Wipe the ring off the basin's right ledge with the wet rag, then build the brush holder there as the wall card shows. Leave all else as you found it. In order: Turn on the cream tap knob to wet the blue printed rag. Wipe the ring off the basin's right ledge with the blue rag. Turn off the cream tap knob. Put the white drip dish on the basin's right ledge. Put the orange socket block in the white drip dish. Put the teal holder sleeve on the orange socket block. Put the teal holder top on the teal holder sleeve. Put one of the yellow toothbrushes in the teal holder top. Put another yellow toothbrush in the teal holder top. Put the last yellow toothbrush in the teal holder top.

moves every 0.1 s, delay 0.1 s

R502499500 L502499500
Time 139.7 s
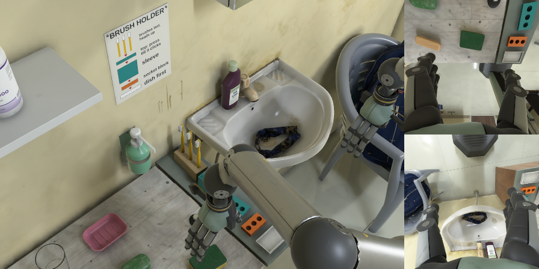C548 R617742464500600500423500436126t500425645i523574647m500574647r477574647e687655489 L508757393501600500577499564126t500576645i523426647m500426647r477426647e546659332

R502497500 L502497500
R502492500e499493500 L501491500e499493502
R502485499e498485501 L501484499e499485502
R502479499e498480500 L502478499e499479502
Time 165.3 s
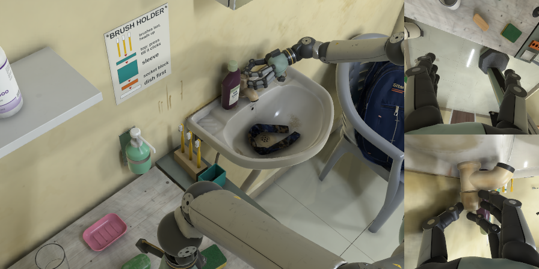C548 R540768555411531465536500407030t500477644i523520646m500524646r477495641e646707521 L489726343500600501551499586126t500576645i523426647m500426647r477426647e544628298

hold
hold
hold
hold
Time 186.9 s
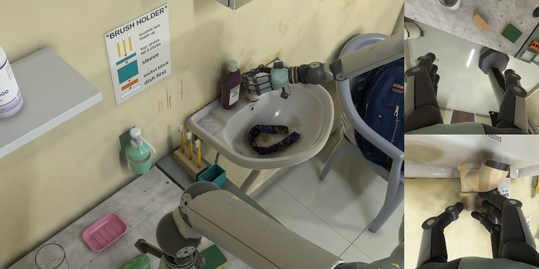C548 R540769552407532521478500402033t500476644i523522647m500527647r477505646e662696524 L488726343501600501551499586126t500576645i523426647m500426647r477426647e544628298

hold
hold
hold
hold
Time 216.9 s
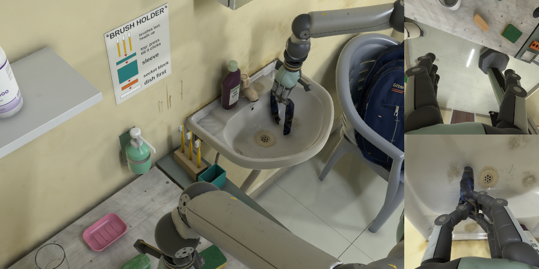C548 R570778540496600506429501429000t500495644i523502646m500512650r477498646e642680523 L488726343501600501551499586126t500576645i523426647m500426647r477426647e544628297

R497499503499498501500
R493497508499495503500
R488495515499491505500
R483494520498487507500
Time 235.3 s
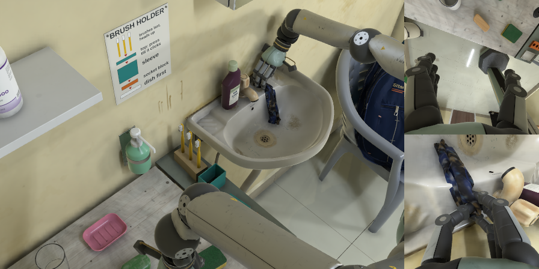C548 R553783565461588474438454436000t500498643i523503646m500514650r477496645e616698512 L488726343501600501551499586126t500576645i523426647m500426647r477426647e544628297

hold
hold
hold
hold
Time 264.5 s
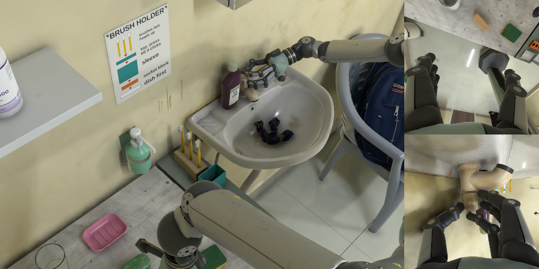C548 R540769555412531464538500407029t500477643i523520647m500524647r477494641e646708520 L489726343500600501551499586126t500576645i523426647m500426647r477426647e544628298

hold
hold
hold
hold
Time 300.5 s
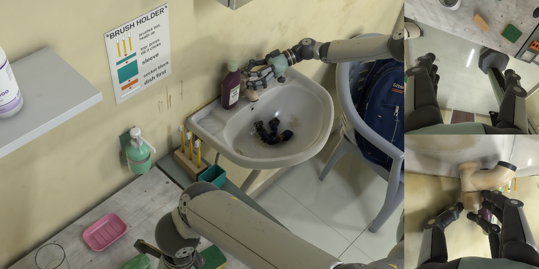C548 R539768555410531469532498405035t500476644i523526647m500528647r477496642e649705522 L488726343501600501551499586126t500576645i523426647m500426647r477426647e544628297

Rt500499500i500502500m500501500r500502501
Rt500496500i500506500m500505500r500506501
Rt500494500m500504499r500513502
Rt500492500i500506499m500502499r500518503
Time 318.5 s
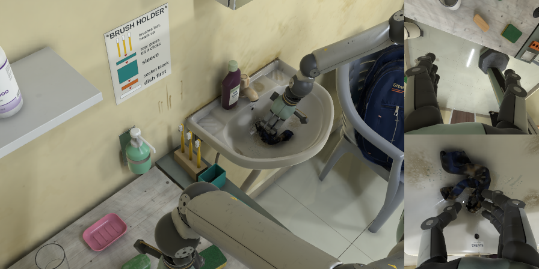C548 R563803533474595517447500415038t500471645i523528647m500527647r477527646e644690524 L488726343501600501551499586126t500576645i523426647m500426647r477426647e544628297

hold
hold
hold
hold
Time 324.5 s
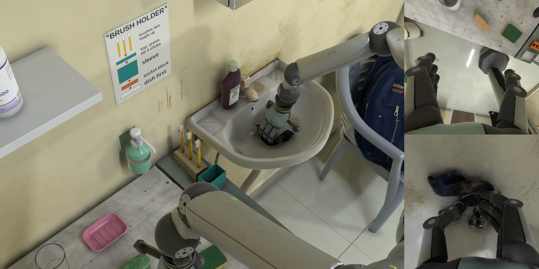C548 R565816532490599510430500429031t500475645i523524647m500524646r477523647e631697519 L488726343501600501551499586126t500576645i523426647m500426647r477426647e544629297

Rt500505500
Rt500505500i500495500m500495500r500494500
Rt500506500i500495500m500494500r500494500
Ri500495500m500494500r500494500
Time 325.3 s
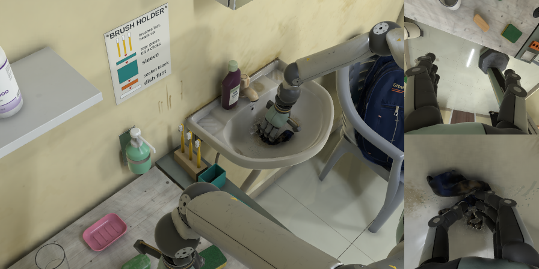C548 R565816532490599510430500429012t500484645i523514647m500514647r477511647e631697519 L488726343501600501551499586126t500576645i523426647m500426647r477426647e544629297

Rt500506499i500494499m500493499r500493499
Rt500506500i500494500m500493499r500494500
Rm500493499r500495500
Rt500505500i500495500m500492499r500496500
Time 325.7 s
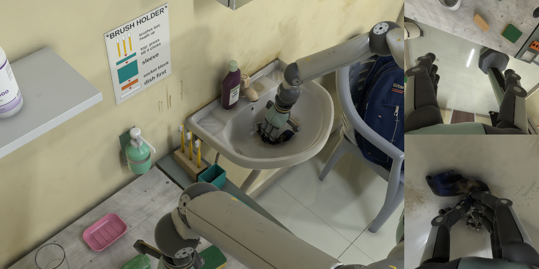C548 R565816532490599510430500429003t500489645i523508646m500510648r477504647e631697519 L488726343501600501551499586126t500576645i523426647m500426647r477426647e544629297

Rt500507499i500494499m500497498
Rt500503499i500497500m500495498
Rt500506497i500498499m500493497r500497499
Rt500509496i500498499m500490497r500496498
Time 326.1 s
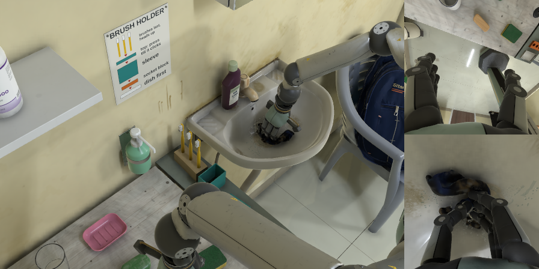C548 R565816532490599510430500429001t500492646i523502647m500511648r477501647e631697519 L488726343501600501551499586126t500576645i523426647m500426647r477426647e544629297

R501500499t500511495i500497498m500489496r500495498
hold
hold
hold
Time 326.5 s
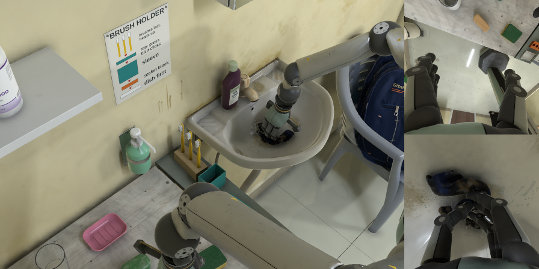C548 R565816532490599510430500429000t500493645i523501645m500511649r477496645e631697519 L488726343501600501551499586126t500576645i523426647m500426647r477426647e544629298

hold
hold
R500500500
R498499500502500502500
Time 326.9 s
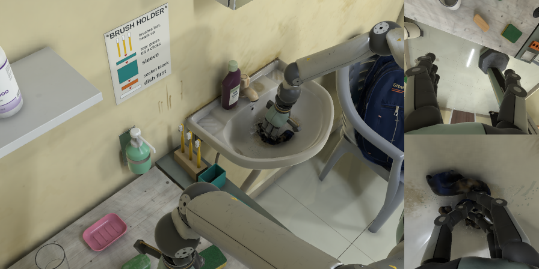C548 R565816532490599510430500429000t500493645i523500645m500511649r477496645e631697519 L488726343501600501551499586126t500576645i523426647m500426647r477426647e544629298

R496497499504500503500
R494495500505501504500
R492494500505500506500
R492494500505500506500
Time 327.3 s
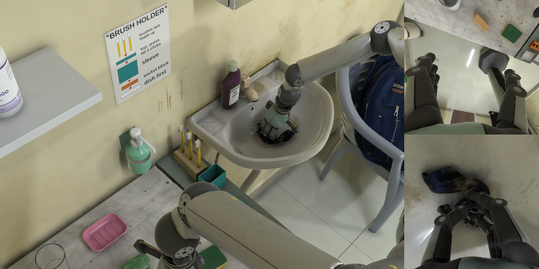C548 R563815532486598515430501429000t500493645i523500645m500511649r477495645e632697520 L488726343501600501551499586126t500576645i523426647m500426647r477426647e544629297

R493494501505500506500
R493493501505500505500
R494493501505500505500
R495494501504500505500
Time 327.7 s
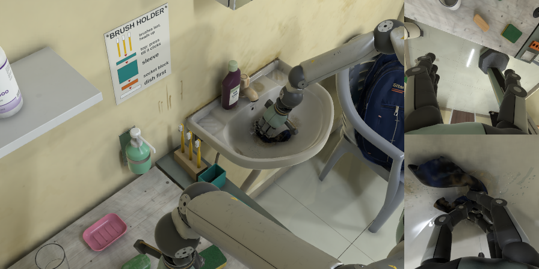C548 R559812533478595522430500429000t500493645i523500645m500511649r477495645e634697520 L488726343501600501551499586126t500576645i523426647m500426647r477426647e544629297

R497496501503500503500
hold
R499499500501500501500
hold
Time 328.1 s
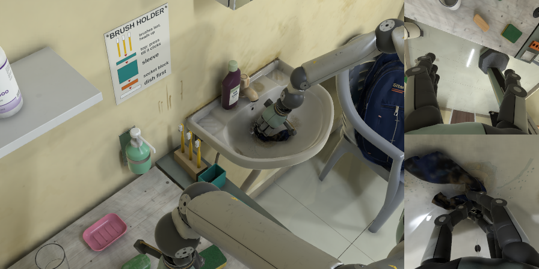C548 R557811533474593526430500429000t500493645i523500645m500511649r477495645e635696521 L488726343501600501551499586126t500576645i523426647m500426647r477426647e544629297

hold
hold
hold
R502499500
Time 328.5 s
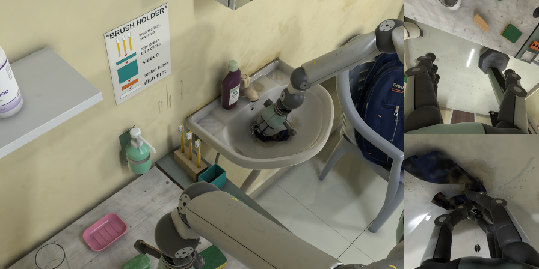C548 R557811533474593526430500429000t500493645i523500645m500511649r477495645e635697521 L488726343501600501551499586126t500576645i523426647m500426647r477426647e544629297

hold
R502499500
hold
hold
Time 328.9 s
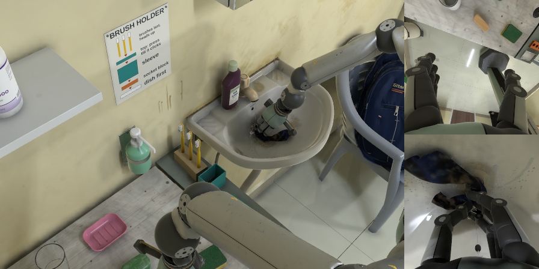C548 R557811533474593526430500429000t500493645i523500645m500511649r477495645e636696521 L488726343501600501551499586126t500576645i523426647m500426647r477426647e544629297

hold
hold
hold
hold
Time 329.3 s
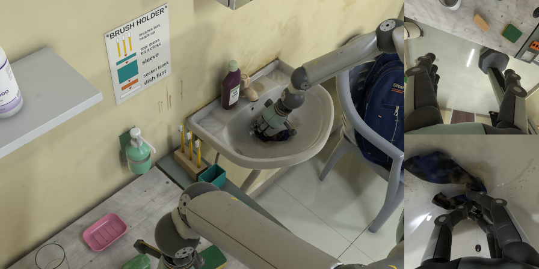C548 R557811533474593526430500429000t500493645i523500645m500511649r477495645e636696521 L488726343501600501551499586126t500576645i523426647m500426647r477426647e544629297

hold
hold
hold
hold
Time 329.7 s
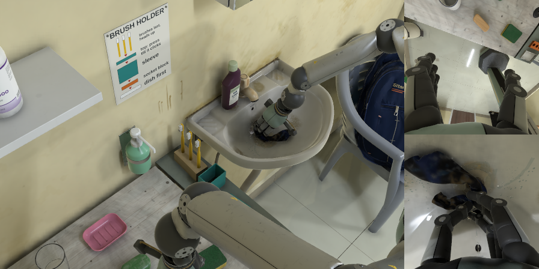C548 R557811533474593526430500429000t500493645i523500645m500511649r477495645e636696521 L488726343501600501551499586126t500576645i523426647m500426647r477426647e544629297

hold
hold
hold
hold
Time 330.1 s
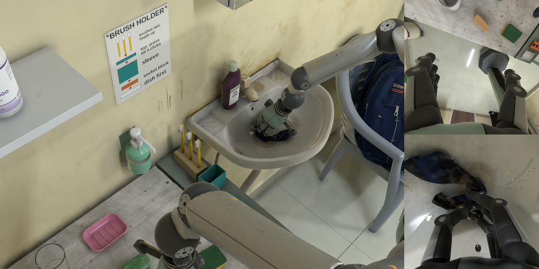C548 R557811533474593526430500429000t500493645i523500645m500511649r477495645e636696521 L488726343501600501551499586126t500576645i523426647m500426647r477426647e544629297

hold
hold
hold
hold
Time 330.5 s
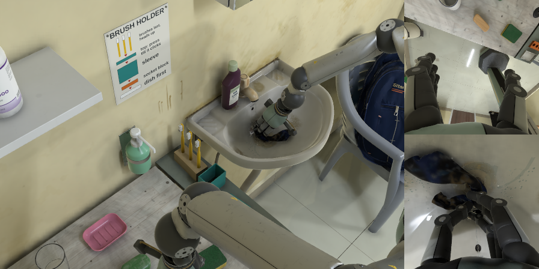C548 R557811533474593526430500429000t500493645i523500645m500511649r477495645e636696521 L488726343501600501551499586126t500576645i523426647m500426647r477426647e544629297

hold
hold
hold
hold
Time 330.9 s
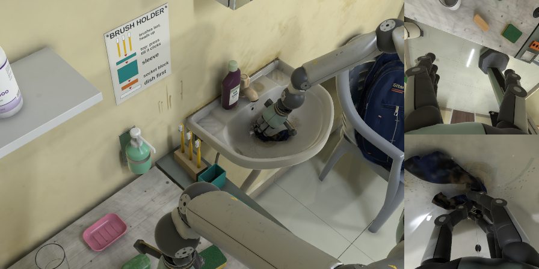C548 R557811533474593526430500429000t500493645i523500645m500511649r477495645e636696521 L488726343501600501551499586126t500576645i523426647m500426647r477426647e544629297

hold
hold
hold
hold
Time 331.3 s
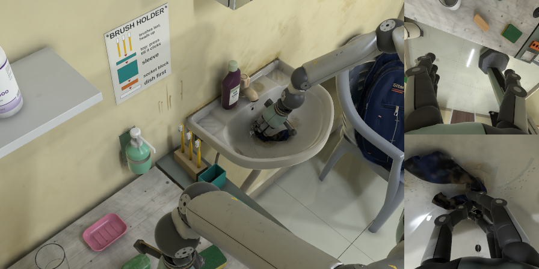C548 R557811533474593526430500429000t500493645i523500645m500511649r477495645e636696521 L488726343501600501551499586126t500576645i523426647m500426647r477426647e544629297

hold
hold
hold
hold
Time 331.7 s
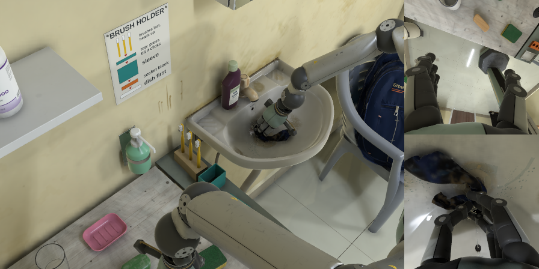C548 R557811533474593526430500429000t500493645i523500645m500511649r477495645e636696521 L488726343501600501551499586126t500576645i523426647m500426647r477426647e544629297

hold
hold
R503492500499500500500
R507482500497500499500
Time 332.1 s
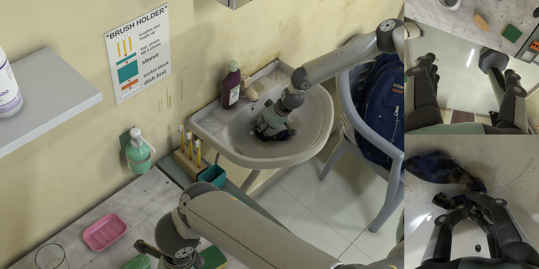C548 R557811533474593526430500429000t500493645i523500645m500511649r477495645e636696521 L488726343501600501551499586126t500576645i523426647m500426647r477426647e544629297

R511468501495500498500
R515457505493499498500e519475507
R515452511492499498500e520474506
R513451518491499497500e515475504
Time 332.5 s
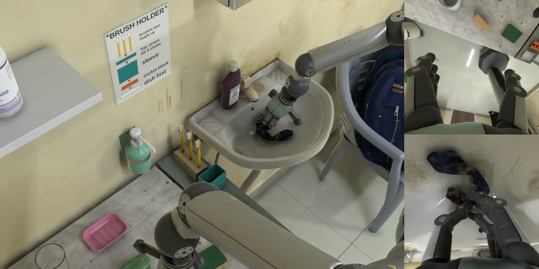C548 R561798534475595520430497429000t500493645i523500645m500511649r477495645e643689524 L488726343501600501551499586126t500576645i523426647m500426647r477426647e544629297

R508454526491499496500
R502460534491499496500
R493474538492499496500
R485486539492499497500e457495491
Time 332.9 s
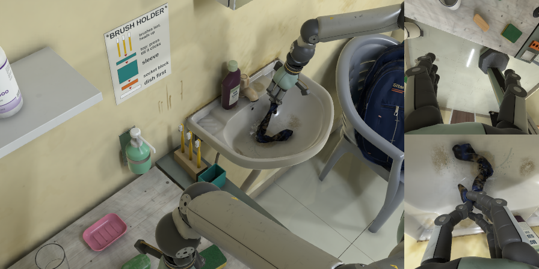C548 R565779545480598507431490428000t500494645i523500645m500511649r477495645e647680524 L488726343501600501551499586126t500576645i523426647m500426647r477426647e544628298

R483494534493499498500e450500487
R485499528496500498500
R489504523497500498500
R491506518498500499500
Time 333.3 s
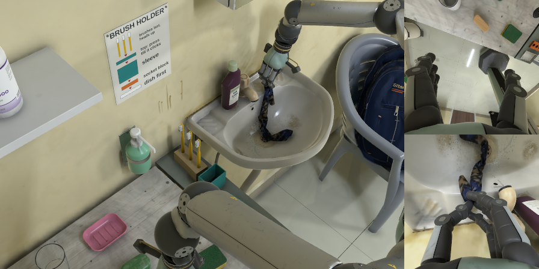C548 R558776559484599496431486429000t500494645i523500645m500511649r477495645e628680519 L488726343501600501551499586126t500576645i523426647m500426647r477426647e544629297

R494509512
R498509506
R502506503
R502502501
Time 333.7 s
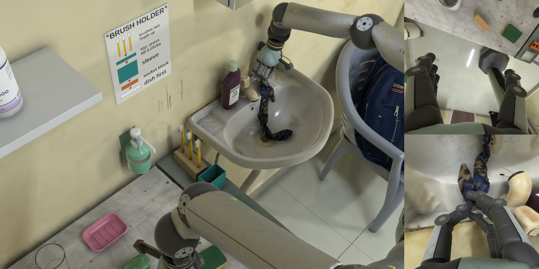C548 R555780565485599494431485429000t500494645i523500645m500511649r477495645e614687512 L488726343501600501551499586126t500576645i523426647m500426647r477426647e544629297

hold
hold
hold
hold
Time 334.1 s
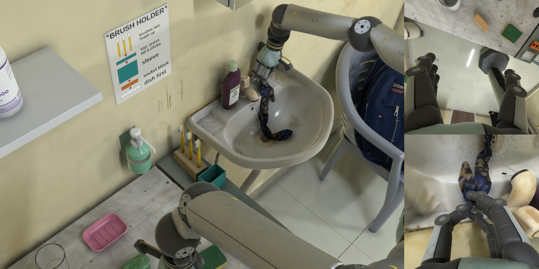C548 R555781566484599494431485429000t500494645i523500645m500511649r477495645e613688511 L488726343501600501551499586126t500576645i523426647m500426647r477426647e544629297

hold
R503499498
hold
R503499498
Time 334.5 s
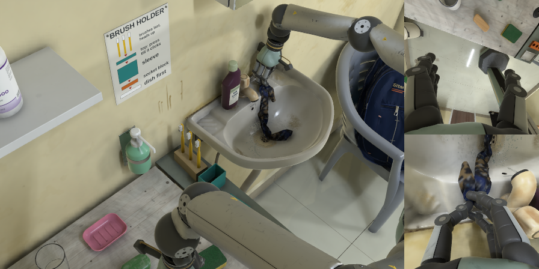C548 R555781566485599494431485429000t500494645i523500645m500511649r477495645e613688512 L488726343501600501551499586126t500576645i523426647m500426647r477426647e544629297

hold
hold
hold
hold
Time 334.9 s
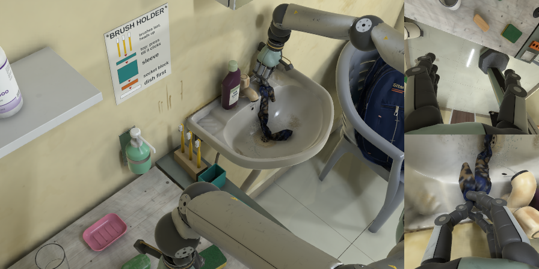C548 R555781566484599494431485429000t500494645i523500645m500511649r477495645e614688512 L488726343501600501551499586126t500576645i523426647m500426647r477426647e544629297

hold
hold
hold
hold
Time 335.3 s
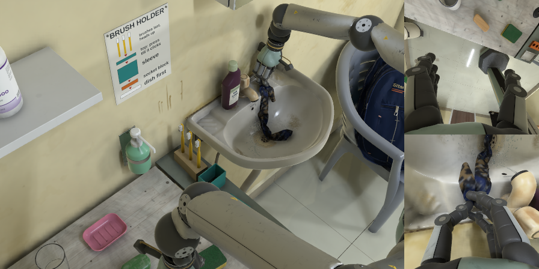C548 R555781566484599494431485429000t500494645i523500645m500511649r477495645e614688512 L488726343501600501551499586126t500576645i523426647m500426647r477426647e544629297

hold
hold
hold
hold
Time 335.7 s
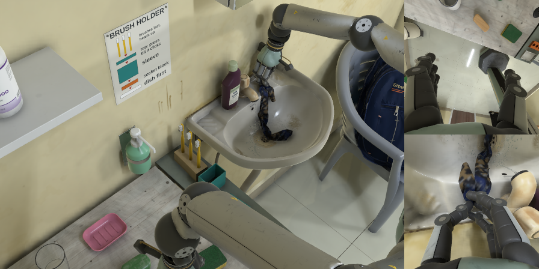C548 R555781566485599494431485429000t500494645i523500645m500511649r477495645e614688512 L488726343501600501551499586126t500576645i523426647m500426647r477426647e544629297

hold
hold
hold
hold
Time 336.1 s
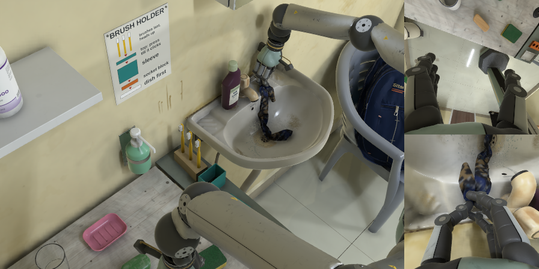C548 R555781566485599494431485429000t500494645i523500645m500511649r477495645e614688512 L488726343501600501551499586126t500576645i523426647m500426647r477426647e544629297

hold
hold
hold
hold
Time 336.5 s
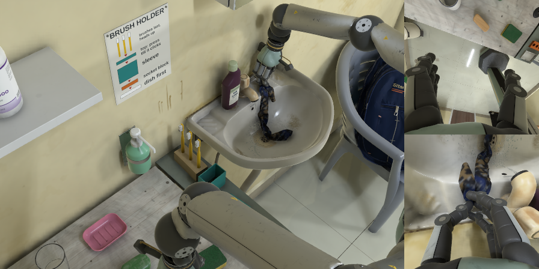C548 R555781566485599494431485429000t500494645i523500645m500511649r477495645e614688512 L488726343501600501551499586126t500576645i523426647m500426647r477426647e544629297

hold
hold
hold
hold
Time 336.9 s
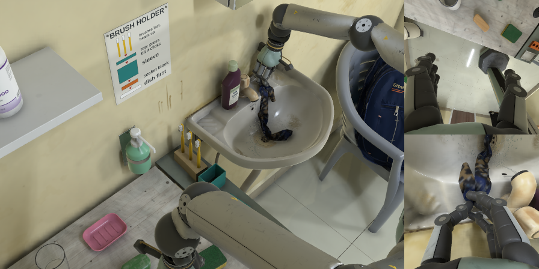C548 R555781566485599494431485429000t500494645i523500645m500511649r477495645e614688512 L488726343501600501551499586126t500576645i523426647m500426647r477426647e544629297

hold
hold
hold
hold
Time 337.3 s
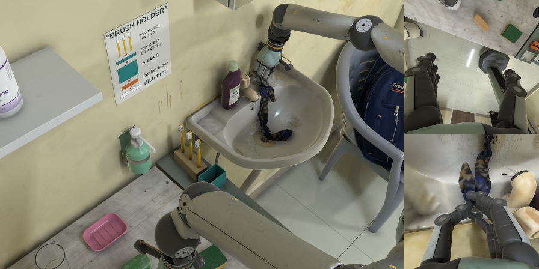C548 R555781566485599494431485429000t500494645i523500645m500511649r477495645e614688512 L488726343501600501551499586126t500576645i523426647m500426647r477426647e544629297

hold
hold
hold
R502500498
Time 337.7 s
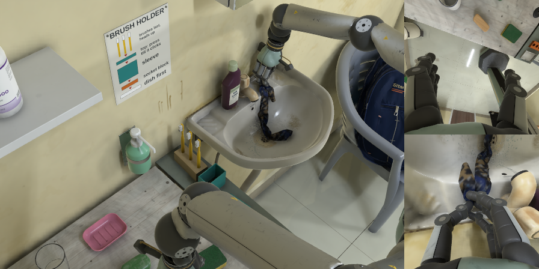C548 R555781566485599494431485429000t500494645i523500645m500511649r477495645e614688512 L488726343501600501551499586126t500576645i523426647m500426647r477426647e544629297

R500502495499500501500
R497504492
R493504489
R492502487
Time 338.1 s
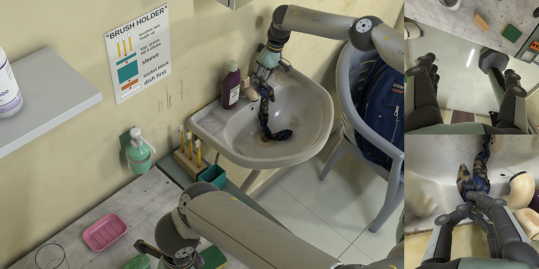C548 R554782564484598493431484429000t500494645i523499645m500511649r477495645e614688512 L488726343501600501551499586126t500576645i523426647m500426647r477426647e544629297

R500502495500499500500
R509502506
R514502511
R514502510
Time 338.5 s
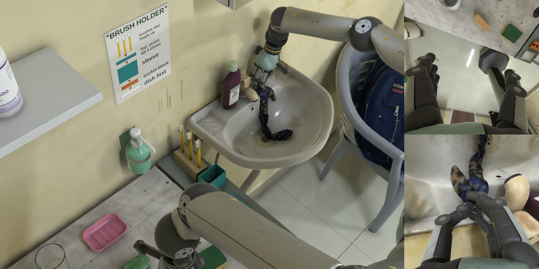C548 R553782563484598493432484429000t500495644i523500645m500512649r477495645e613689512 L488726343501600501551499586126t500576645i523426647m500426647r477426647e544629297

R506503502
R497502493
R491502487
R490503486
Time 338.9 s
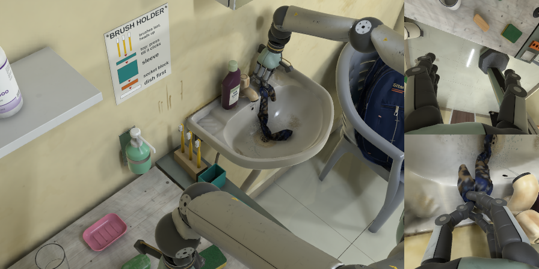C548 R555783565484598493432484429000t500496644i523499645m500513649r477495645e614689512 L488726343501600501551499586126t500576645i523426647m500426647r477426647e544629297

R498502494
R508503505
R514503511
R515503511501500501500
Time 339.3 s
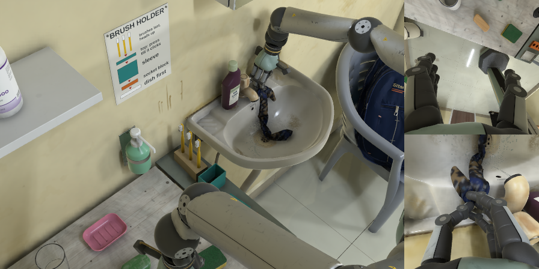C548 R553783563484598493432484429000t500496644i523499645m500513649r477495645e613689511 L488726343501600501551499586126t500576645i523426647m500426647r477426647e544629298

R506504504505501504500
R496503496509501507500
R488502492511500509500
R485501492512500510500
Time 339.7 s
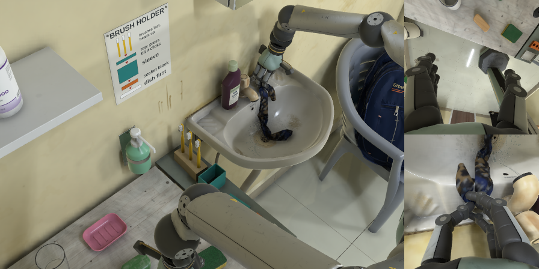C548 R554783565479598500432485428000t500497644i523498643m500513649r477495645e624687517 L488726343501600501551499586126t500576645i523426647m500426647r477426647e544629297

R493502500513501511500
R503502510513501511500
R510502516512501510500
R510503516511501509500
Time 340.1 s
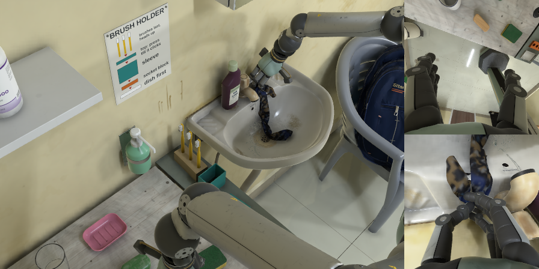C548 R551782565465592518434489426000t500497644i523496642m500513649r477495645e640687523 L488726343501600501551499586126t500576645i523426647m500426647r477426647e544629298

R504504507507501507500
R496504496503500503500
R490504490
R489504488
